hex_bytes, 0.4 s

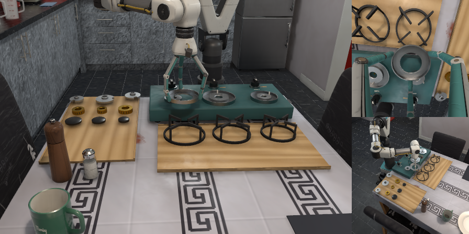R 30 435 1077, 0 100 -1, -93 0 37, 110, tips 0 -59 199, 53 32 200, -54 31 200. Base. Camera 549, 0 44 90, 100 -1 0

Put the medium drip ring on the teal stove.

5F3A5285C800800800752800800800800800800800800800800800800
